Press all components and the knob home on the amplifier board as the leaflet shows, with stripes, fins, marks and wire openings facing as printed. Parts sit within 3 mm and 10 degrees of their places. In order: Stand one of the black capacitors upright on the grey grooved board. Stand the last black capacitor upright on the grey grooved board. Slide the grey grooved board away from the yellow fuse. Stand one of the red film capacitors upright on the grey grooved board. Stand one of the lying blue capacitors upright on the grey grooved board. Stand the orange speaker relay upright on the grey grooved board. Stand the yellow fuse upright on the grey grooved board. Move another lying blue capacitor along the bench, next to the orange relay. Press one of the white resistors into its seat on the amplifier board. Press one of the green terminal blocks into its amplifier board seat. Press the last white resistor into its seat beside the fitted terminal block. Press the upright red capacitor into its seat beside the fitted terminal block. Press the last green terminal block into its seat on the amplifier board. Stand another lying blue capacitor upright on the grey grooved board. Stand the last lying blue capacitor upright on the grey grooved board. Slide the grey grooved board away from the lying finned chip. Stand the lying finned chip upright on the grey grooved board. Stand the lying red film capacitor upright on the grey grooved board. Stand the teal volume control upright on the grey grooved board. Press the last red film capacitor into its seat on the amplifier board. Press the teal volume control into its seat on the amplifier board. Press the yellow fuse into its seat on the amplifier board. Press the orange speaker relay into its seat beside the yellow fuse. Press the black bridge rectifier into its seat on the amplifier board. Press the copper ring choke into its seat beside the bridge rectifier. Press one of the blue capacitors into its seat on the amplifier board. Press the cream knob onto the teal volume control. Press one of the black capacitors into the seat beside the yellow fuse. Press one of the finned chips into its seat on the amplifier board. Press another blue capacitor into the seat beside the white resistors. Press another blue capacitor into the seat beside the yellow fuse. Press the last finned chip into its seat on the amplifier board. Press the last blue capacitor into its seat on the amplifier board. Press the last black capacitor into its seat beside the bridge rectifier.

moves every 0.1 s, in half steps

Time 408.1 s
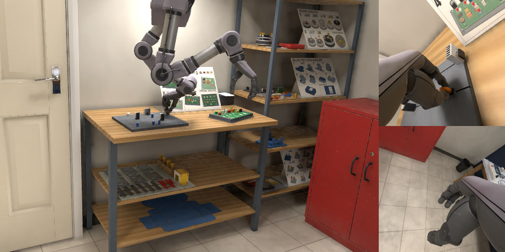C516 R558569632479598495598521500060t515509625i524584626m505584625r486585622l464584610e475554644 L476628781474595484576510436000t513462623i521447625m505455563r488458556l472461551e442541754

L498466501
L500464500
L505462501495504499500
L513464502489510497500t506483493r500499500l500499500
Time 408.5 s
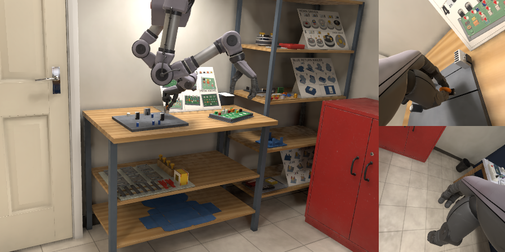C516 R558569632479598495598521500060t515509625i524584626m505584625r486585622l464584610e475554644 L476622781474595484576510436000t513462623i521447625m505455563r488458556l472461551e439538754

L526478505483518494500
L538494505476526491500
L552504509468538489500
L562508510464546487500
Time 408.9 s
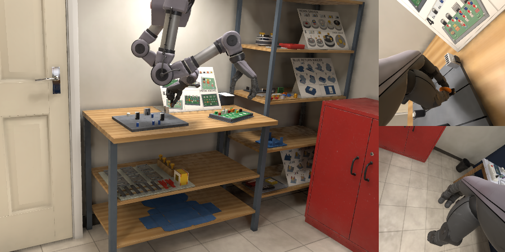C516 R558569632479598495598521500060t515509625i524584626m505584625r486585622l464584610e475554644 L484618782475593472562493422000t513462623i521447625m505455563r488457556l472460551e438538758

L575510513459556482500
L585510514457564479500
L594508521458572476500
L599504522461578474500
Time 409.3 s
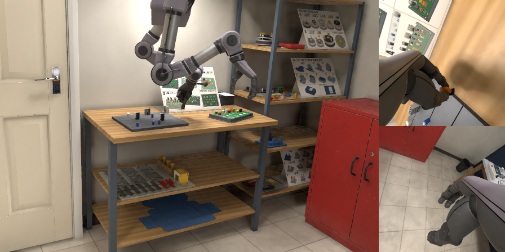C516 R558569632479598495598521500060t515509625i524584626m505584625r486585622l464584610e475554644 L501620785472586457520462410000t513462623i521447625m505455563r488457556l472460551e443541769

L604502526466582471500
L603500529473582467500
L606500537480584466500
L606496542486582464500t507483494
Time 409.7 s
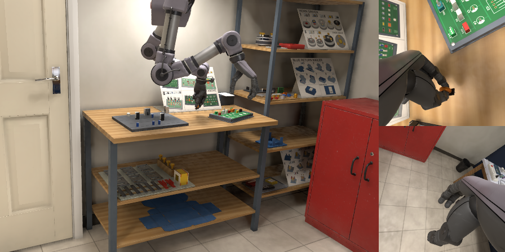C516 R558569632479598495598521500060t515509625i524584626m505584625r486585622l464584610e475554644 L519620790465584458465447423000t514462623i521447625m505455563r488457556l472460551e450542785

L611494546494582462500
L615492553502582457500
L615490557510578454500
L618488565516576453500
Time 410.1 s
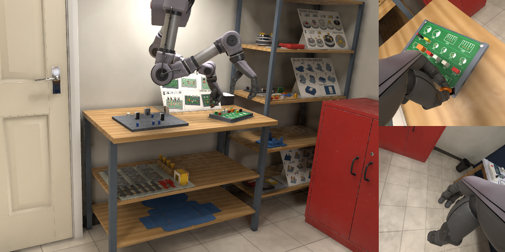C516 R558569632479598495598521500060t515509625i524584626m505584625r486585622l464584610e475554644 L543619801469592477416462461000t515463624i521447625m505455563r488457556l472460551e460540799

L615484569523570453500
L608482568527562456500
L598482567531554458500
L585482561531544463500
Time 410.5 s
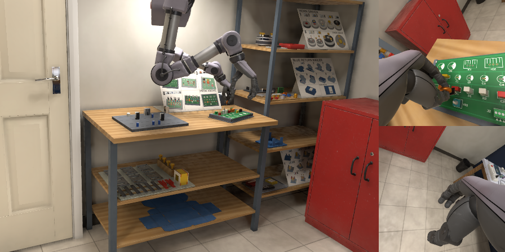C516 R558569632479598495598521500060t515509625i524584626m505584625r486585622l464584610e475554644 L570615819498600507400498508000t515463624i521447625m505455563r488457556l472460551e471539807

L567486551527532470500
L556492543524526474500
L540504532519518482500
L523514519512510488500
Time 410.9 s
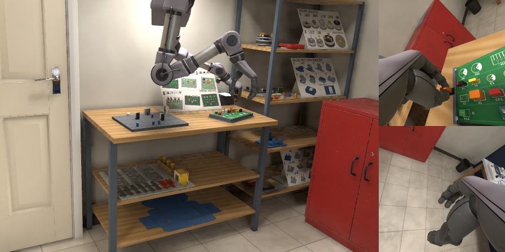C516 R558569632479598495598521500060t515509625i524584626m505584625r486585622l464584610e475554644 L581613828517596521405511528000t515463624i521447625m505455563r488457556l472460551e478540808

L510518508
L502518503
L500510500502500499500
hold
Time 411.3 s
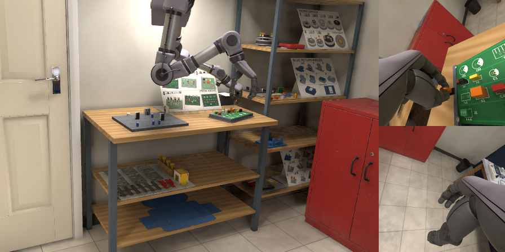C516 R558569632479598495598521500060t515509625i524584626m505584625r486585622l464584610e475554644 L584617830521595524406513531000t515463624i521447625m505455563r488457556l472460551e480541806

hold
L500500500
L500502500
L501510502
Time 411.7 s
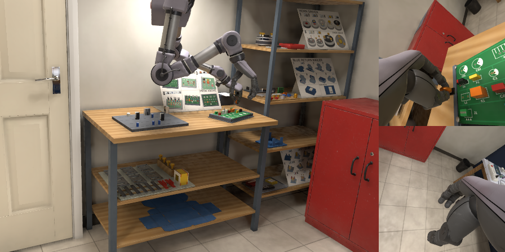C516 R558569632479598495598521500060t515509625i524584626m505584625r486585622l464584610e475554644 L584617830522594525406513531000t515463624i521447625m505455563r488457556l472460551e480541806

L501520502499500498500
L501528502
L498534501
L500530500
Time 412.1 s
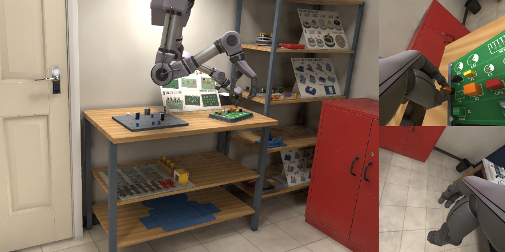C516 R558569632479598494598521500060t515509625i524584626m505584625r486585622l464584610e475554644 L584623830522594524406514531000t515463624i521447625m505455563r488457556l472460551e482543804

L500526500
L500518500
L500510500
L498506501
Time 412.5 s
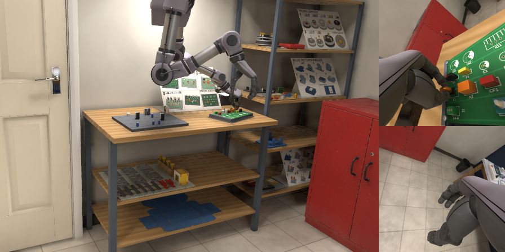C516 R558569632479598495598521500060t515509625i524584626m505584625r486585622l464584610e475554644 L584626830522594524406514531000t515463624i521447625m505455563r488457556l472460551e484544802

L498504501
L500504500
L500506500
L497506499
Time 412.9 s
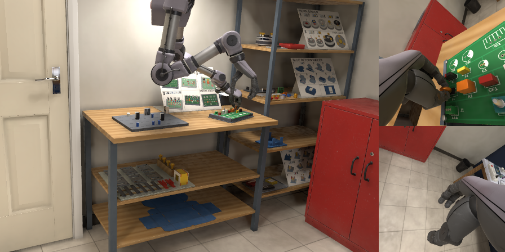C516 R558569632479598495598521500060t515509625i524584626m505584625r486585622l464584610e475554644 L584627830522594524406514531000t515463624i521447625m505455563r488457556l472460551e485544802

L497508499
L497508499
L496508500498498501500
L495508499
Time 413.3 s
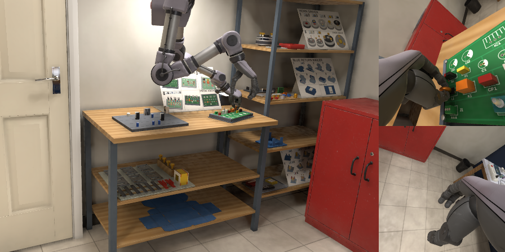C516 R558569632479598495598521500060t515509625i524584626m505584625r486585622l464584610e475554644 L584628830522595524406515530000t515462624i521447625m505455563r488457556l472460551e485545802

hold
hold
hold
L495510499t506479491i498521489
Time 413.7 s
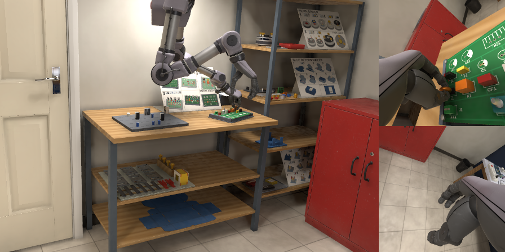C516 R558569632479598495598521500060t515509625i524584626m505584625r486585622l464584610e475554644 L584628830522595524406515530000t515462624i521447625m505455563r488457556l472460551e485545802

L495514499t506478491i498522489
L493516497
L493516497
L493514497
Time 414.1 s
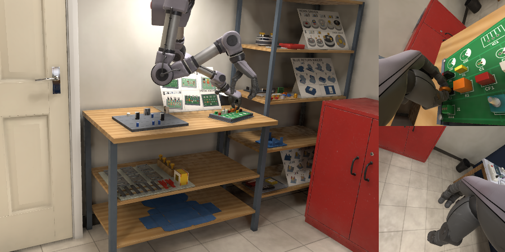C516 R559569632479598495598521500060t515509625i524584626m505584625r486585622l464584610e475554644 L583629830523594524406515530000t514462623i521447625m505455563r488457556l472460551e486545801

L492516498
hold
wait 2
L493512497
L496506498
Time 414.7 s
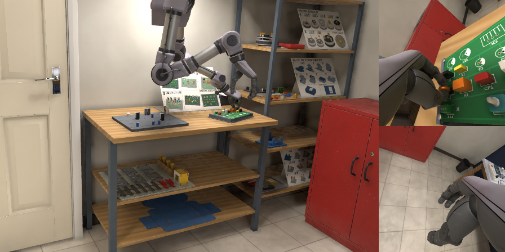C516 R559569632479598495598521500060t515509625i524584626m505584625r486585622l464584610e475554644 L583629830523594524406515530000t514461623i521447625m505455563r488457556l472460551e486545801

L500500500t506484494i499518492
L500498500t502495499i499506498
Lt499500500i500499500
Lt500500499
